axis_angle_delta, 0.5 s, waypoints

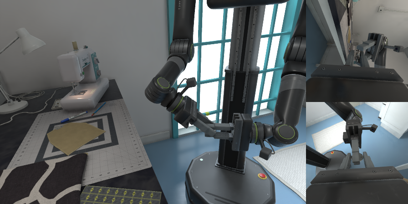R 440 -40 860, -20 76 -61, 97 26 0, 37. L 439 -46 849, 26 -97 0, 0 0 100, 18. Camera 969 60 1193, -79 -46 -41, -47 88 -7

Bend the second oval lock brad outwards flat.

right position: -0.1 0.0 0.0; rotation: 0.31 0.90 0.29 0.1; gripper: 0.0
left position: -1.2 -0.3 0.0; rotation: 0.88 0.20 0.44 0.1
